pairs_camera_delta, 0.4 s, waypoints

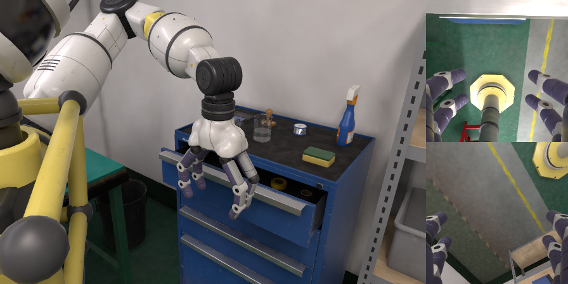R 293 308 -93, -1 92 40, -30 -39 87, 202, tips 29 -117 235, 29 116 235, -29 116 235, -29 -116 235. L 10 151 912, -1 92 40, 79 26 -56, 129, tips 29 78 235, 29 -77 234, -29 -78 234, -29 78 235. Camera 688, 1 -92 -40

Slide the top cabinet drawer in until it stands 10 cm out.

done
